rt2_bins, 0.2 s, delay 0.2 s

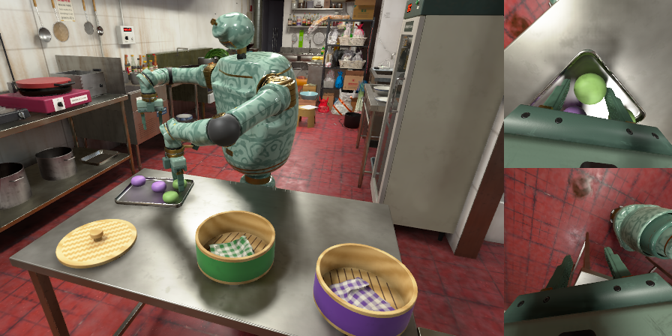R 386 -302 144, 0 0 -100, -96 26 0, 60. L 423 76 21, -1 0 -100, 10 100 0, 64. Base. Camera 762 1062 554, -51 -75 -42, -83 56 1

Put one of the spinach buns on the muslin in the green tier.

0 128 128 128 128 128 128 117 128 128 128 128 129 128 153 128 128 128
